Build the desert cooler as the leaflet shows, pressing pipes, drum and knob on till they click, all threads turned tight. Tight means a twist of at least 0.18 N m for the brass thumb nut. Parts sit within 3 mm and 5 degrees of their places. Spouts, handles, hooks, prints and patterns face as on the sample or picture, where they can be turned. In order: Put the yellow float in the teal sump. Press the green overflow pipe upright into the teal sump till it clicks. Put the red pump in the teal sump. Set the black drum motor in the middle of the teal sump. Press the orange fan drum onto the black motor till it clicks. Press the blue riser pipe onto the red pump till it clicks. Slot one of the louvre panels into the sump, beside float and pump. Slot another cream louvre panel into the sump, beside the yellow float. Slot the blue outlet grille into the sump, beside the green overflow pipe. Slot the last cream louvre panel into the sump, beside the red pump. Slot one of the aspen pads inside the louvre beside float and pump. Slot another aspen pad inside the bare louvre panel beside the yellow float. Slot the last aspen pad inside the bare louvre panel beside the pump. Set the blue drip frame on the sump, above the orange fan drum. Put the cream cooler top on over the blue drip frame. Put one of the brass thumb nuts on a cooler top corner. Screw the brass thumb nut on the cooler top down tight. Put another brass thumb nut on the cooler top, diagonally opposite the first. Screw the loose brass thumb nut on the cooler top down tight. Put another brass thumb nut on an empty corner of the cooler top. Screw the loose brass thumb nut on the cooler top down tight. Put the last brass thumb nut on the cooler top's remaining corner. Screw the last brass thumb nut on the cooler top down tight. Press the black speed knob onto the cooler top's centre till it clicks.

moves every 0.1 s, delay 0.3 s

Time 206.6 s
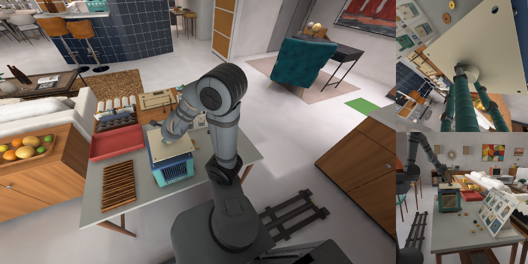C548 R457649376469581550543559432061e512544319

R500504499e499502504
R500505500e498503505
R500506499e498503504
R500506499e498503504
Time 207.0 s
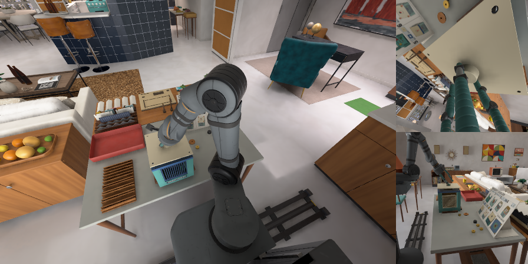C548 R456651372469581550543559431061e512544319

R500506500e498503504
R501504500
hold
hold
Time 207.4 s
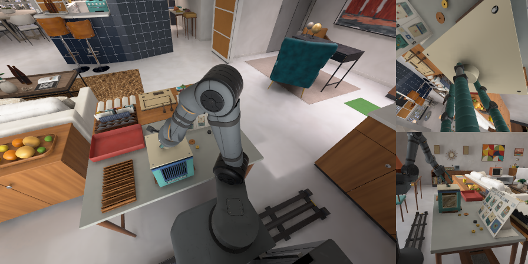C548 R456654372468581549543559431061e510546321

R500503500
R500507500
R501508500
R501506499
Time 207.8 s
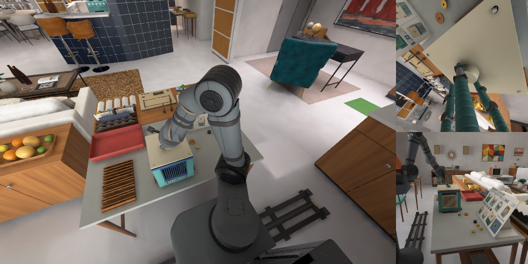C548 R456655373468581549543559431061e510546322

R501503499
hold
hold
R501502499499500500513e504503500
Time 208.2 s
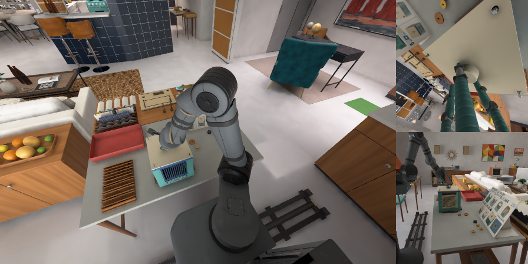C548 R456657373468581550543559432061e508547323

Re504503500
R501501499
R500498500
R500494500
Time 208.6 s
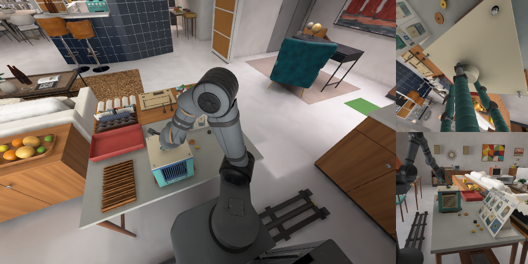C548 R456657372468581550543559432066e509548323

R500488500e509496496
R500478500e516492492
R502470502499499499500e521490489
R510480508498496497500e519493494
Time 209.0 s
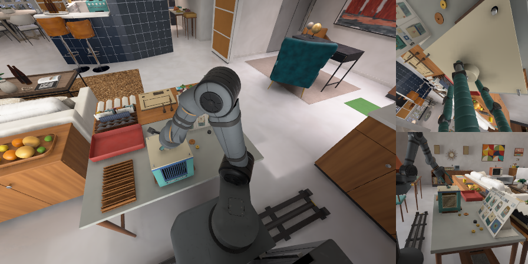C548 R456654372468581549543559431074e512547322

R519494516498494495500e515498501
R525500523498493495500e514501507
R527503524498493496500e514502511
R527505523498493496500e515504513
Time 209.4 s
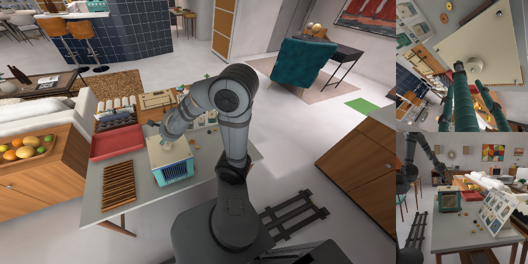C548 R461646376470583546548555432074e520544320

R523506518499494496500
R513503510499496498500
hold
R500500499
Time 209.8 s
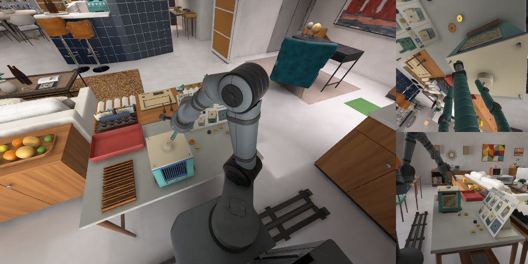C548 R471648385471587540558550435074e525545324

hold
hold
hold
R500500501
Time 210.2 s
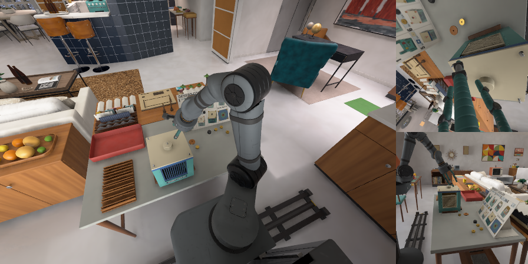C548 R473648386470587539559549436074e526546325

R500499503501499500500
R502499507503499499500
R503498512504498499500
R503497516505498499500
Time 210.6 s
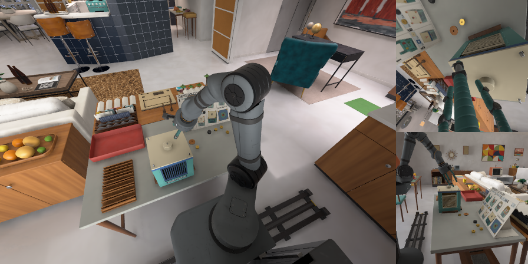C548 R473648387470587540559549436074e526546325

R505496520506497499500
R505495521507496499500
R505494524508495499500
R505495524508494499500
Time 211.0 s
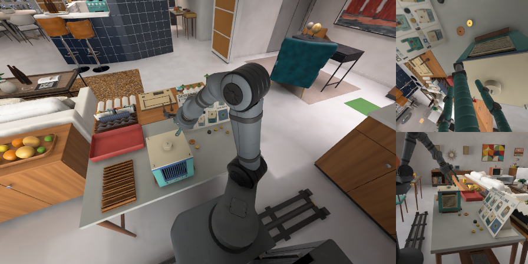C548 R474647393470584545562553442074e526546327

R506495523508493498500
R506495521507492498500e502502508
R506496519506491498500
R505500516505491498500
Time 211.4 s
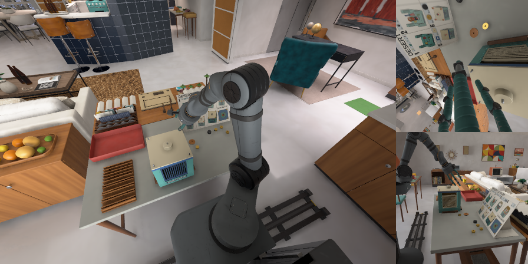C548 R476646403467580551568557455074e527548330

R507502513504490497500e505504509
R511504510502490496500e507504509
R513507507501489495500
R514510503500490495500
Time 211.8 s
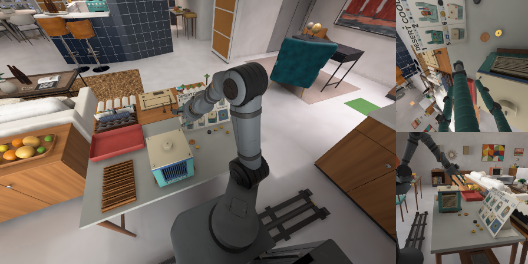C548 R479646410463577552576558469074e528548334

R514511500499490495500e507504508
R516513497498491494500e508505508
R519514496497492494500e507504508
R519513495497493494500e506503507
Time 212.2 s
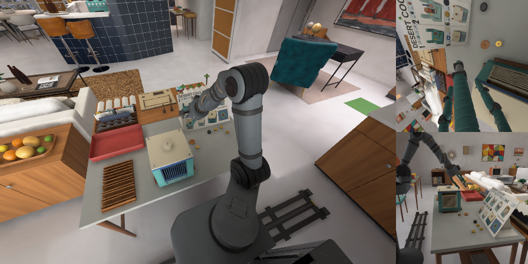C548 R485649411461580546584552482074e531550338

R518513495497494494500e505503506
R516511495497495495500
R515509496497496496500
R512508496498497496500
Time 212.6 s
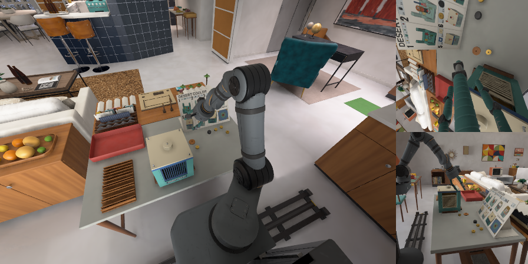C548 R493655409463585538589544489074e534552341

R508505497
R504502499499500499500
hold
R500501500
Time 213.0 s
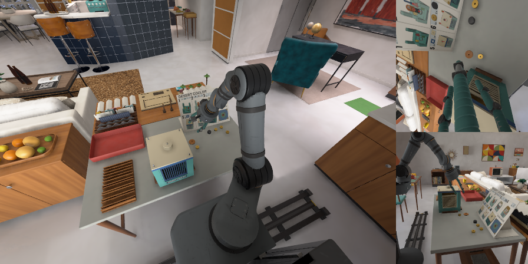C548 R498659408466588534592539492074e535552342

hold
hold
R500506500500497497474
R499516501499493494500
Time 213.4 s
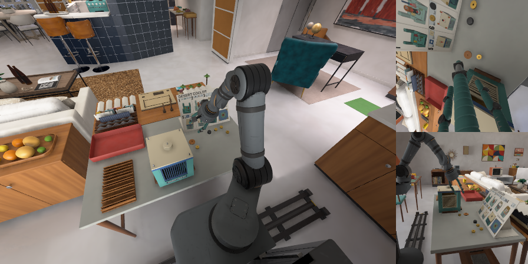C548 R498659408466588533592538491074e535552343

R499531501497487489500
R500543501495482484500
R500551500494478482500
R500554499493476482500
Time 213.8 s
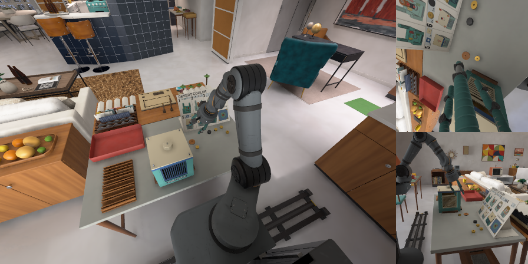C548 R498666408471592528595530501063e530555349

R502554498492475483500
R502552498491476485500
R502545499493481488500
R501536499495487492500
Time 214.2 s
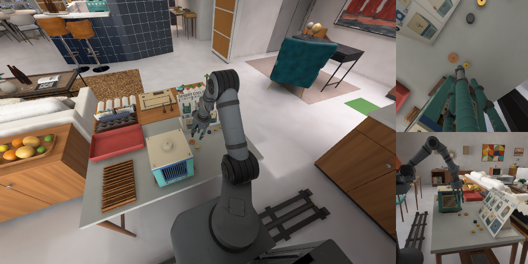C548 R498689408489599510594507534048e517569366

R501524499
R501514500500498499500
R501507500
hold
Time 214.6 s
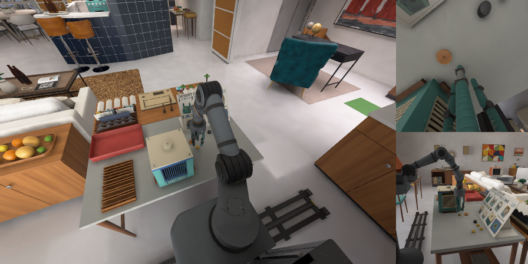C548 R499705407500600500585500552048e510583374

hold
hold
hold
R499505501
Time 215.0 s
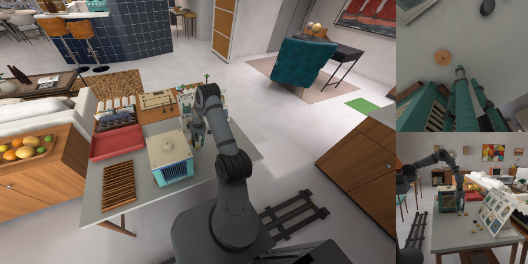C548 R499707407500600500585500553048e509584375

R498510502500501500500
R498517503
R498520503
R499517501
R499510500
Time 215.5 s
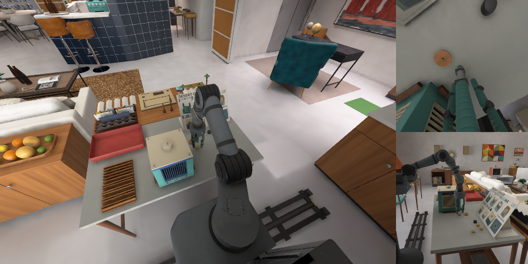C548 R498710408500600500585500552048e508588377

R500504500
hold
hold
R500500500500500500460
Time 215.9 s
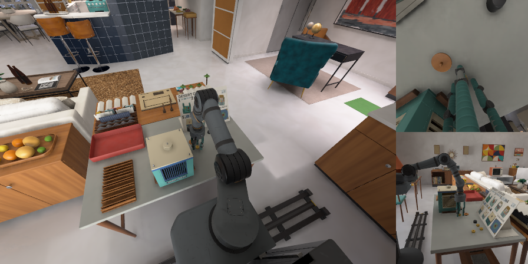C548 R498716408500600500586500552048e507592378

R500500500500500500460
R500500500500500500460
R500500500500500500460
R500500500500500500463
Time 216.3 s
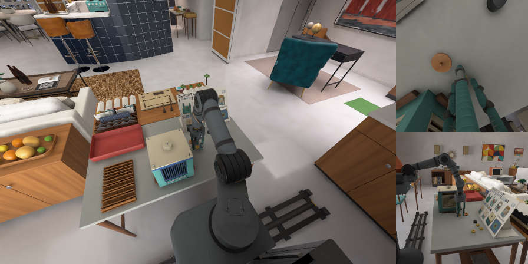C548 R498716408500600500586500552044e508592378

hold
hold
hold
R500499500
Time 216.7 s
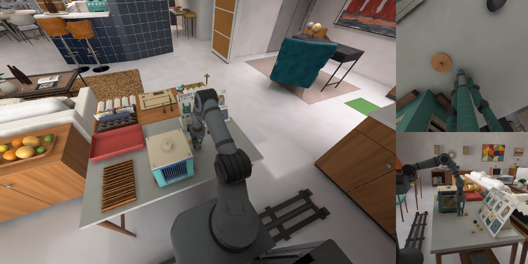C548 R498716408500600500586500552026e508592378

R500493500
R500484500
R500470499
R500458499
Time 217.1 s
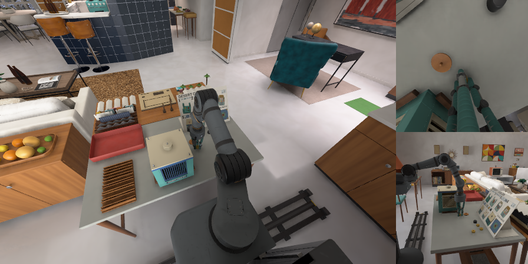C548 R498715408500600500586500552025e508591378

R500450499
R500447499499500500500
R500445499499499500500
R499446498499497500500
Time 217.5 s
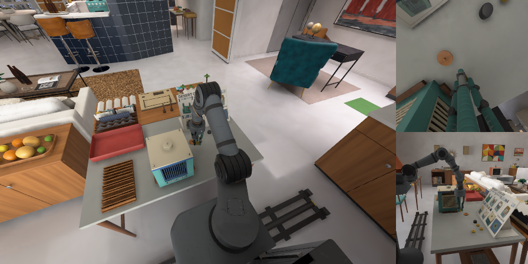C548 R498698408500600501586500552027e510578372

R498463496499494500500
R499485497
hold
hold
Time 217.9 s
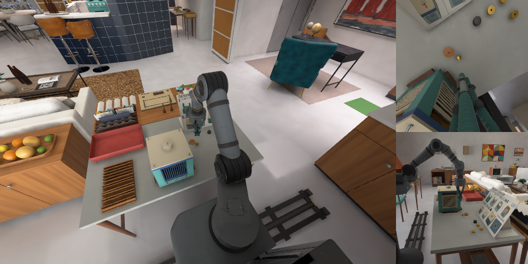C548 R498676408499600501583500556002e512566363

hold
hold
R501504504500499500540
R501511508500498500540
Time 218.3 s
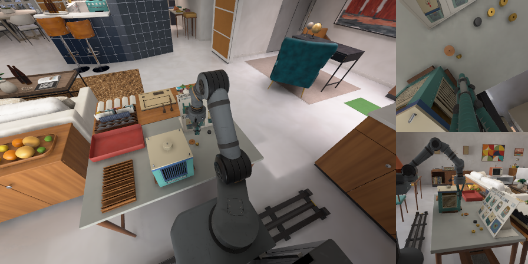C548 R498676407500600500582500557002e512566363

R501524510500497500540
R501536509500496500540
R501544506501495500535
R501545504501494500500
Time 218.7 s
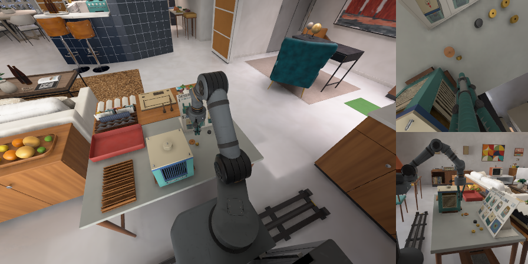C548 R498681410500600500581500559013e512570367

R501540502501495500500
R501532501
R500521500501499500500
R500512500
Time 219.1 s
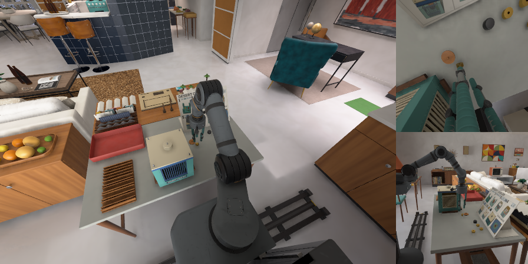C548 R499700412500600499576500565048e510582374

R500505500
hold
R500500500
hold
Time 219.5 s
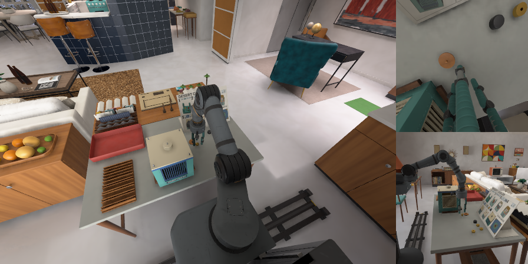C548 R499707412500600500575500566048e509587376

hold
R499506499
R499511497
R500511496
R501508496
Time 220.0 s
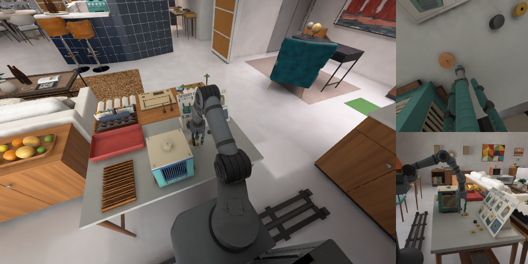C548 R498708412500600500575500566048e509587377

R502505495
R501501494
R501499493
R501499493
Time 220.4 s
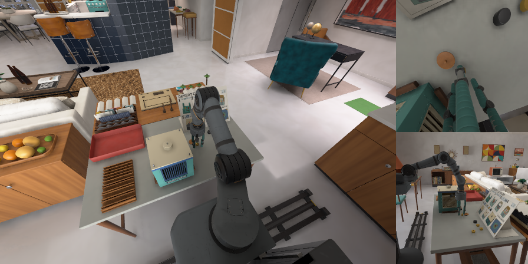C548 R499712410500600500575500566048e508589377

R501500494
R501500495
hold
hold
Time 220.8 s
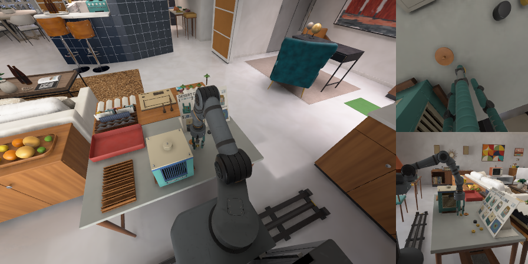C548 R499711407500600500575500566048e509587376

hold
R500502503499500500500
R499505506
R498510507
R498514506
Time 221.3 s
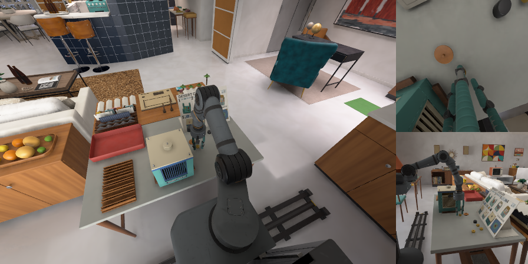C548 R499711406500600500575500566048e509588377

R499512504
R500508501
R500504500
hold
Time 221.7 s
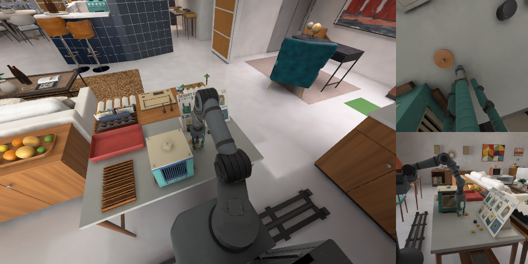C548 R499716409500600499575500566048e508593378

hold
R500501499500500501490
R500499499500500501490
R501499499499500500460
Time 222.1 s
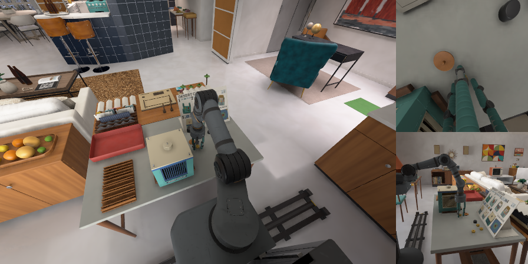C548 R499717410500600500575500566048e508593379

R500499500499500500460
R500500500500500500463
hold
hold
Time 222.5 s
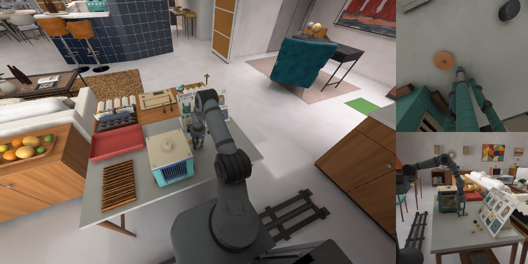C548 R499716409500600499575500566033e508593379

hold
R500500500
hold
hold
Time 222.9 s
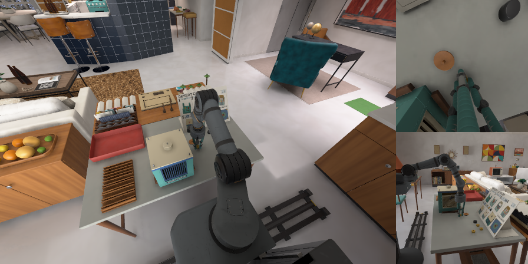C548 R499716409500600500575500566025e508593378

R500493500
R500484500
R500471500
R500459500
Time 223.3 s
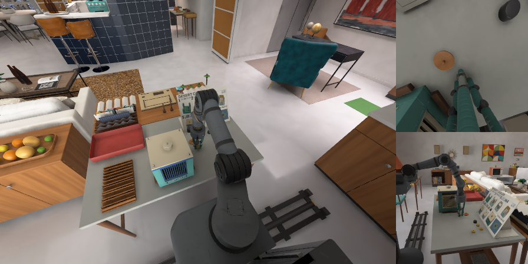C548 R499716409500600500575500566025e508592378

R500451499
R500447499
R500446500
R499447498499497500500
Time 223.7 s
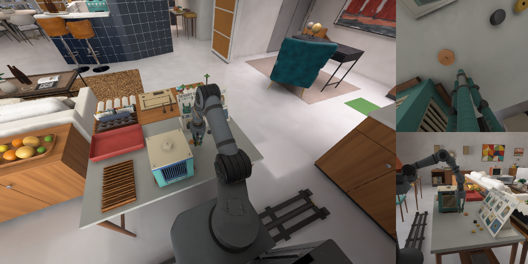C548 R499702409500600500575500566025e510579373

R498451491499488500500
R496456484499479500500
R495467478500472500500
R494478476500469500500
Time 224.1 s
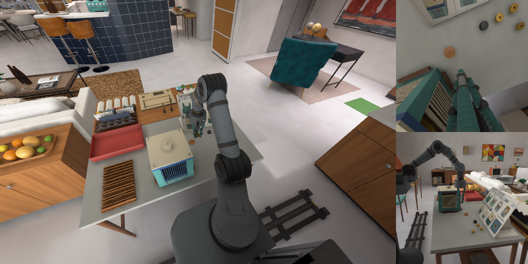C548 R499678408499600500572500569025e513566363

R494486475499468500500
R495489476499467499500
R495491476499468500500
R494491475499468500500
